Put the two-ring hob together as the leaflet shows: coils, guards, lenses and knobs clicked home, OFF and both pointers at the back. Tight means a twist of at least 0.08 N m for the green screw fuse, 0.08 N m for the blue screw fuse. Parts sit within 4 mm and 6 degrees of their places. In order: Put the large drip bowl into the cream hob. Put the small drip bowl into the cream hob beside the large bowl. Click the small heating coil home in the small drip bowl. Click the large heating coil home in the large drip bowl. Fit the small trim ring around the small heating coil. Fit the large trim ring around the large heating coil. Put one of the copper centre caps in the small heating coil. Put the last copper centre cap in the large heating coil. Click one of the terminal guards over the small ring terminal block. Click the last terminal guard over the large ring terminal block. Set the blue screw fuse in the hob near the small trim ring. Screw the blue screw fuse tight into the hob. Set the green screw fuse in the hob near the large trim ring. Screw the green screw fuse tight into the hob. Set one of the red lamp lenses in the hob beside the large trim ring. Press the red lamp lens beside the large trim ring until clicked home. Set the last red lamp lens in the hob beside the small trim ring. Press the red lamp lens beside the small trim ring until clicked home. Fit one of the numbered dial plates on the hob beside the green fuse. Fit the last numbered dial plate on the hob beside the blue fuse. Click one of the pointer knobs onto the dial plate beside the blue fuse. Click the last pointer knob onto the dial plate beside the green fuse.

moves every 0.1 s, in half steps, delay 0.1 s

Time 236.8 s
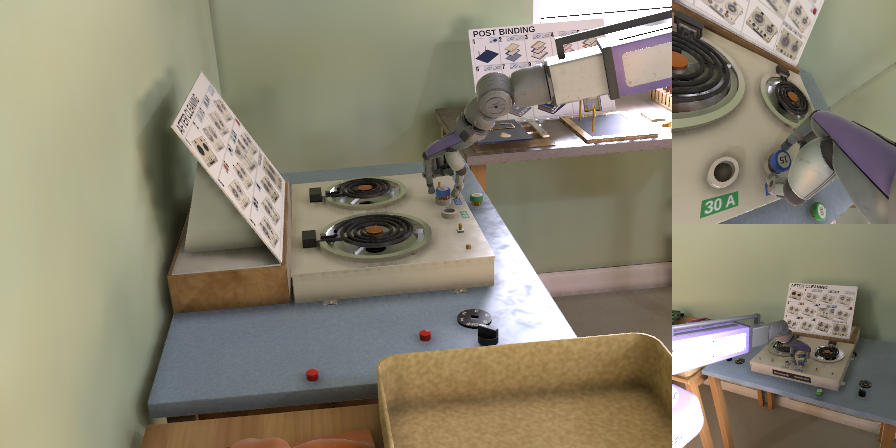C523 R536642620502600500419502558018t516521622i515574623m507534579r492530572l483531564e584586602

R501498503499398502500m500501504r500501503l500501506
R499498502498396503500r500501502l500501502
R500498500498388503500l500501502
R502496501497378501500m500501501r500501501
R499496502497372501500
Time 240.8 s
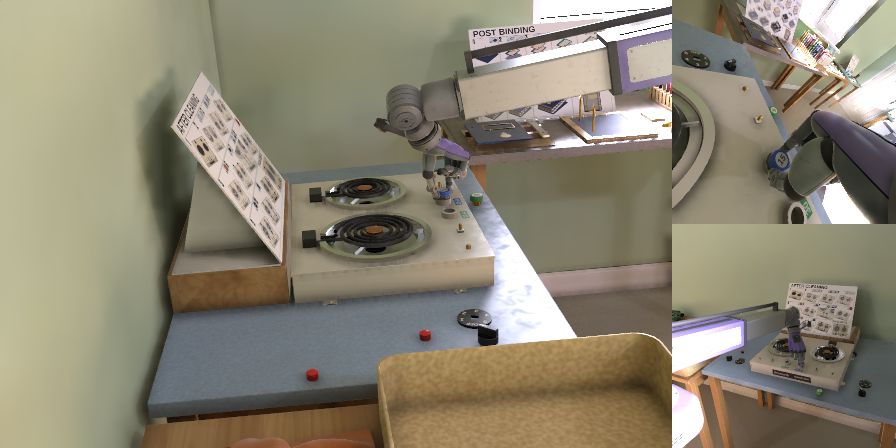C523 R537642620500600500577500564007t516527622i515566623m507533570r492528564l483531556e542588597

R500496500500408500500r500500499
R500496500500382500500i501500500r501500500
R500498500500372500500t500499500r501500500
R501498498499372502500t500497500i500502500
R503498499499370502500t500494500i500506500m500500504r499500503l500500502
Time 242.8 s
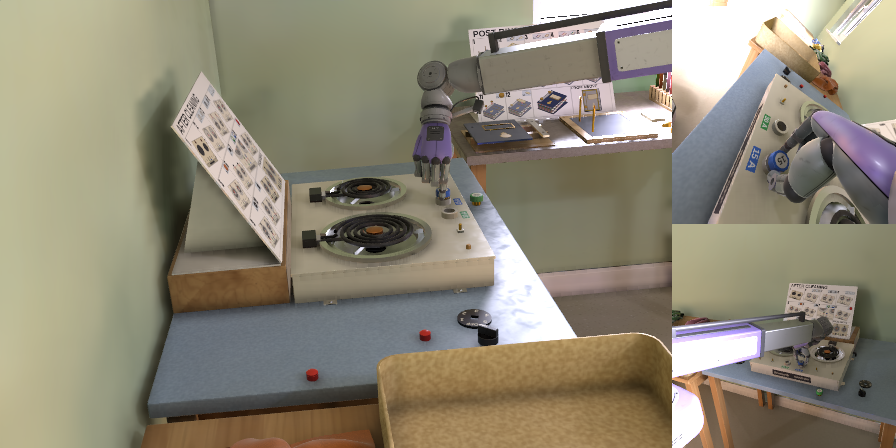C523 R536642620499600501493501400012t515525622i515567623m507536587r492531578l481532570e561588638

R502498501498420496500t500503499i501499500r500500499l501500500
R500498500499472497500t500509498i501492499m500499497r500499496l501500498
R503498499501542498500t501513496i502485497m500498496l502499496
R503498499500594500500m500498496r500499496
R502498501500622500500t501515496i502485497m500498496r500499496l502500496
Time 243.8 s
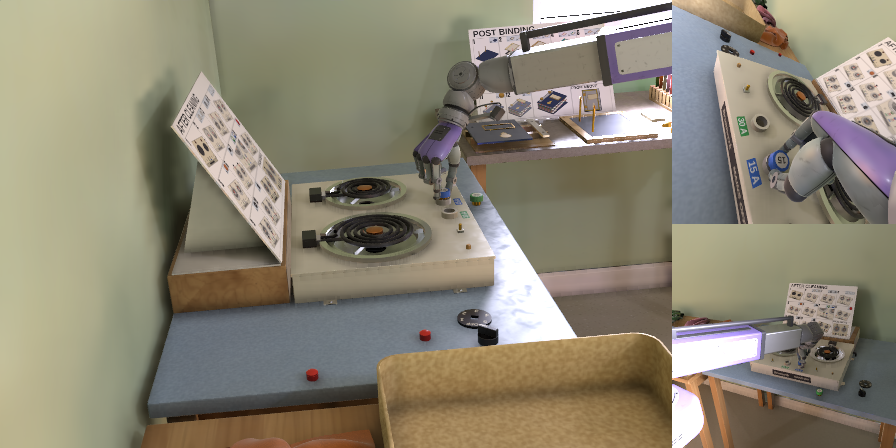C523 R536643620502600500421501439007t514527622i516566623m507532578r492529571l484530562e575587633

R503498499501618503500t504516495m500499496r500499496l500500498
R504498498502608504500m500499496r500499496l501501498
R502498497503602502500
R502498497503602499500
R502498497503604499500t504515496m500501498r500501498l500501499
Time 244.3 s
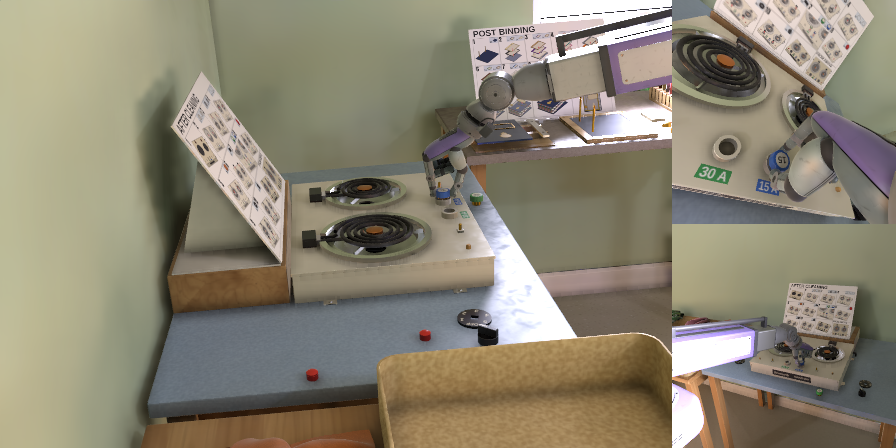C523 R536643621501600499405501531006t514527622i515566623m507531573r492528566l484530557e587587611

R501498498503612499500
R501498498503622499500
R499498497503628499500m500501498r499501498
R499498497503628499500
R499498497503630499500
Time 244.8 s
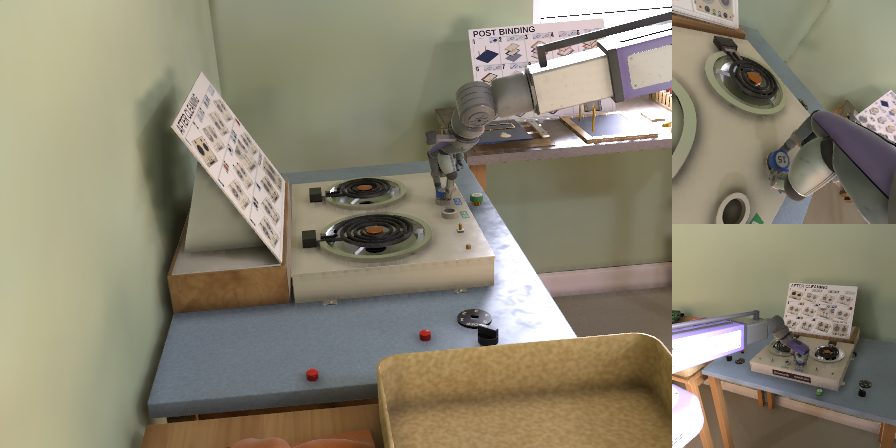C523 R536643620500600499476501597007t515528622i515567623m507532571r492529564l483531556e574587594

R499498497502630497500
R498498499500628496500
R498498499499620497500
R498498499501578498500
R498498499499534497500
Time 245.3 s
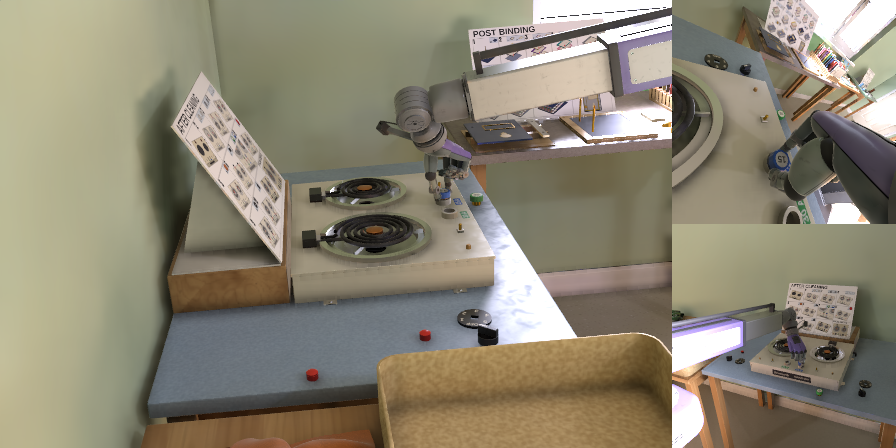C523 R537643620499600500573501568007t515528622i515567623m507533570r492529564l483531556e546588595

hold
hold
R500496500500498500500t502511497i501488498r500500499
R497494501500488500500t501504499i500496499
R497496501500448500500t500499500i500501500r499500500
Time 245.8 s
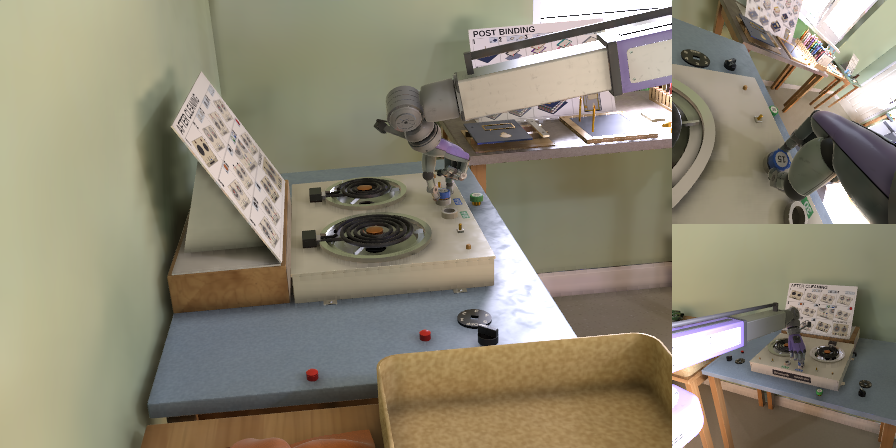C523 R537643620500600500577500563007t516528622i515567623m507533570r492529564l483531556e542589597

R499496502500408500500r499500500
R502496501500382500500t500498500i500499500r500501500
R503498499500374500500i501500500r500500499
R503498499499372502500t500497500i500502500m500500501r501500500l500500501
R503498499499370502500t500494500i500506500m500500503r500500503l500499504
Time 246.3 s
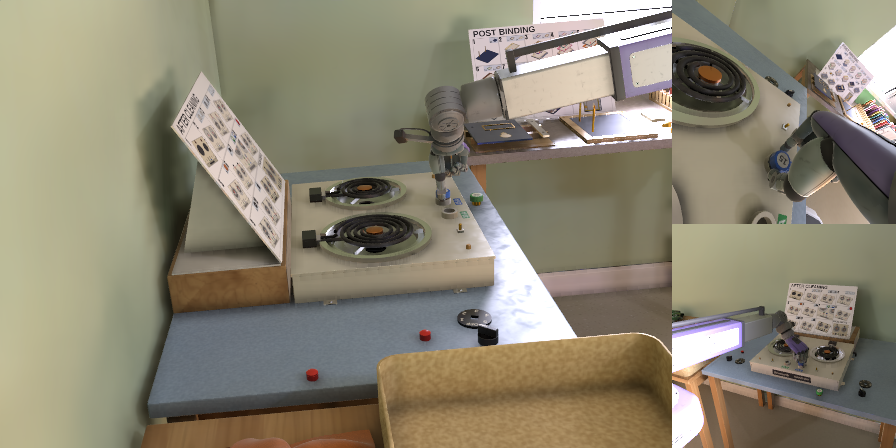C523 R536643620501600499503501600010t516526622i515570623m507533570r492529565l483531556e560588591

R502498501501372503500t500495500m500501510l500499507
R502498501501374503500i500503500m500501507r499501509l500500506
R502496501501380503500m499503511l500501509
R502496501498390503500r499501507
R502498501498396503500m499502507r500501503l500501503
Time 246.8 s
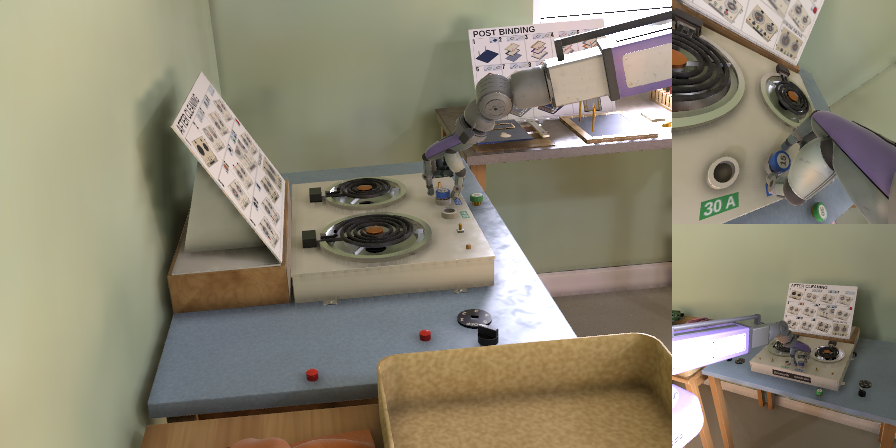C523 R536643620502600500414501551018t515521622i515575623m506534581r491530574l483531565e584587602

R501498503499398502500m500501503r500501503l500501502
R501498503499396502500m500501503l500501502
R499498502497386501500l500501504
R500498500497376501500
R500498500497372501500
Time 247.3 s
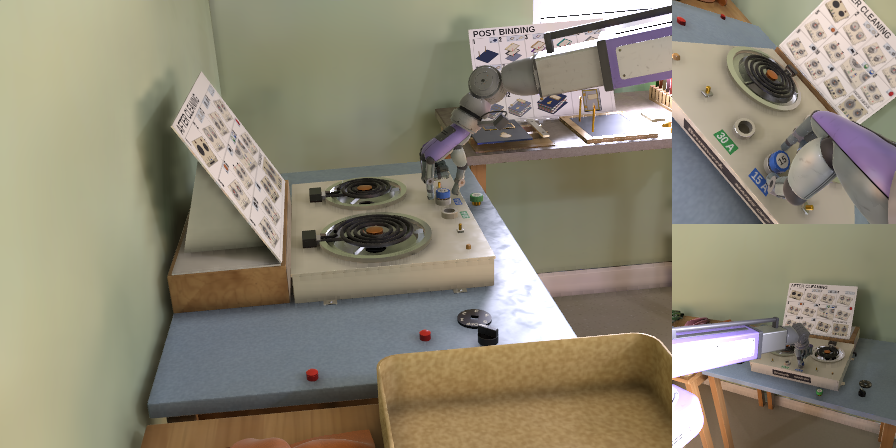C523 R536643620501600501404502472019t515521622i515575623m506536586r491531578l482532569e584587622

R500498500496372500500t500501500i500498500
R500498500496370500500t500505500i500495500l500500501
R499498502497370498500
R502498501497372498500i500494500
R500496500497378498500t500504500i500494499
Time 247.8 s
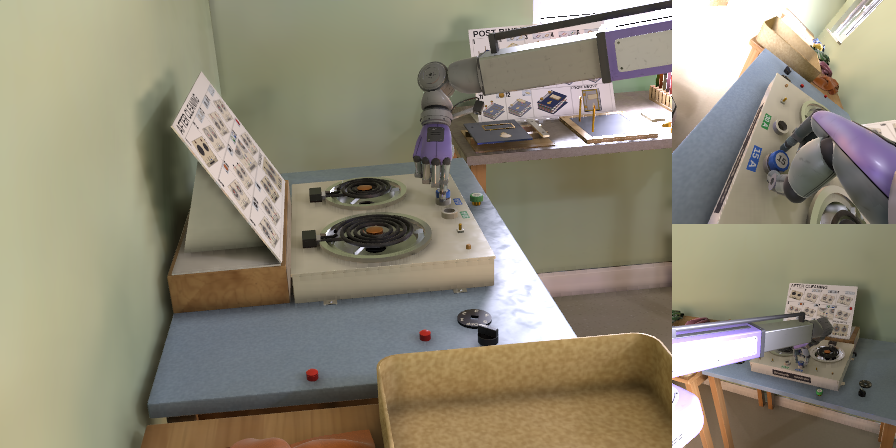C523 R536643620499600501493501400013t516525622i515570623m506536587r491531579l482532570e561588638

R500496500498420496500t499499500i500494499
R500498500499474497500t499500500i500499500
R502500501501542498500t500506498i501494499m500499499r500500498l500500499
R502498501500594500500t501512497i502488498m500498496r500499496l501499497
R502498501500620500500t502515496i502484497l502499496
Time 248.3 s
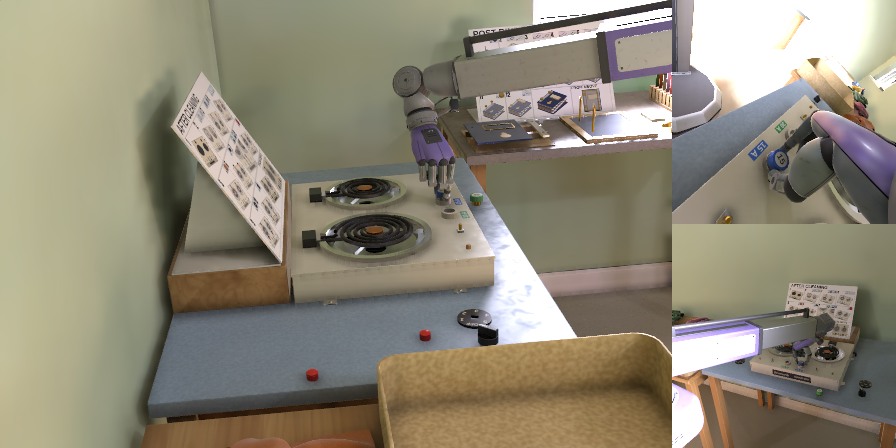C523 R536643620500600501518501402010t515526622i515567623m506536586r491531578l482532570e548588637

R502496501500628500500m500498496r500499496l502499496
R503498499499628502500t502515496i502485497m501498496r500499496l502499496
R504498500501630503500m501498496r500499496l501499496
R504498500501630503500m500499496r500499496l501499496
R503498499502628501500t504516495m500499496r500499496l501499496
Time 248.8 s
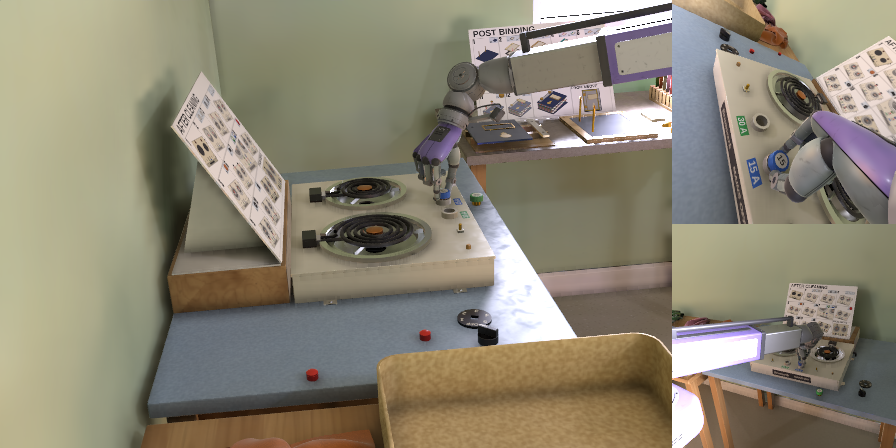C523 R536643620501600500421501439007t513526622i516565623m507533580r492530573l484530563e575588632

R503498499501618503500m500499496r500499496
R504498498501608503500m500499496r500499496l500500498
R504498498502604501500t505516495m500499496r500499496
R502498497502604501500
R502498497502604501500m500500497r500500496l500501499
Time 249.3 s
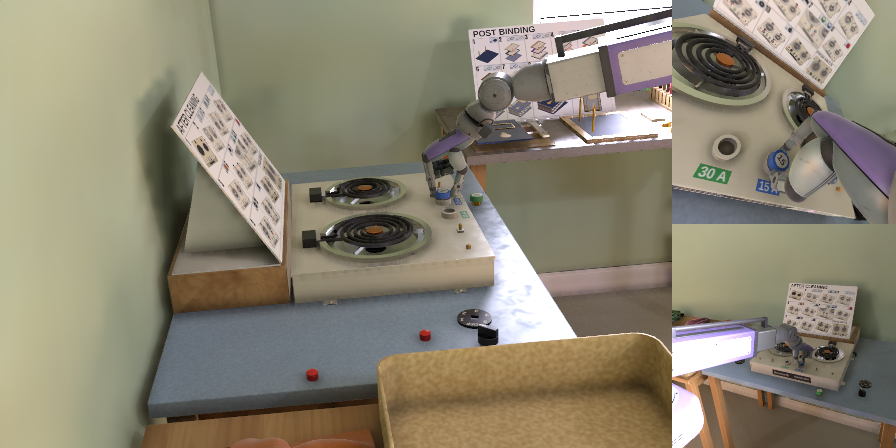C523 R536643621501600499403501523007t513527622i516565623m507532575r492528568l484530559e587587612

R502498497503614499500
R500498496503622499500
R499498497503628499500t505515496m500501498r500500497l500501500
R499498497503630499500
R498498496503628499500
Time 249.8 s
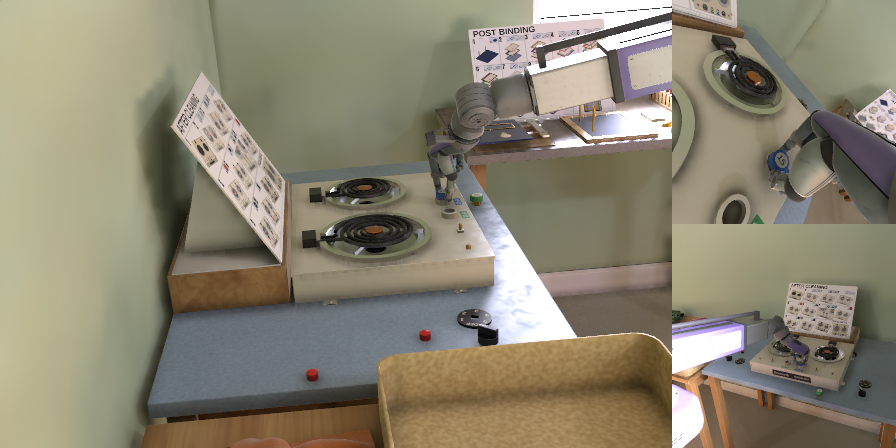C523 R536643621500600499466501594007t514527622i516565623m507532572r492528566l483531557e574588594

R498498496501630498500
R497498498499630497500
R497498498499620497500
R497498498500578496500
R497496498499534497500
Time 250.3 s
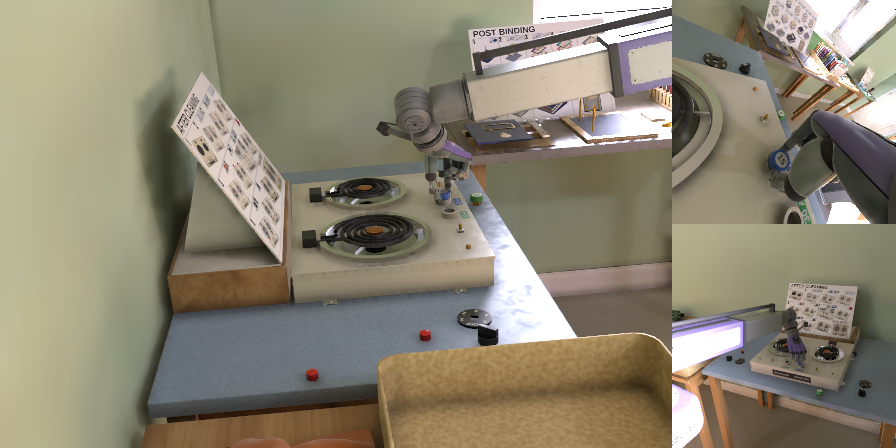C523 R537644620499600500574500568007t514527622i516566623m507533571r492528565l483531557e546589595

hold
R497498501
hold
R497496501500498500500t502507498i500492499
R497496501500494500500t500501500i500501500r500499500
R497496501500472500500t500499500r500500501
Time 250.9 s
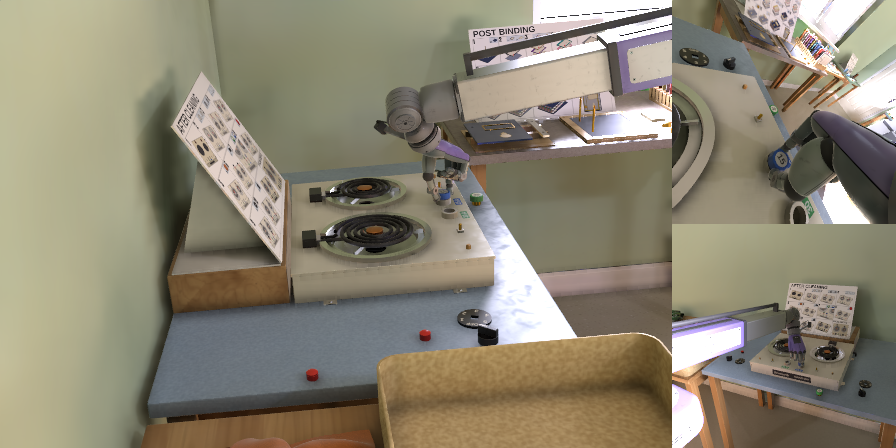C523 R537644620501600500578500562007t515528622i515566623m507533571r492528565l483531557e542589597

R499496502500434500500r500501500
R500496500499400502500t500499500i500499500r500500499
R501498498499386502500t500498500i501500500r500500499
R503498499502382501500t500495500i500504500m500500501r499500500
R502498501502380501500t500494500i500507500m500502505r499501505l499501504
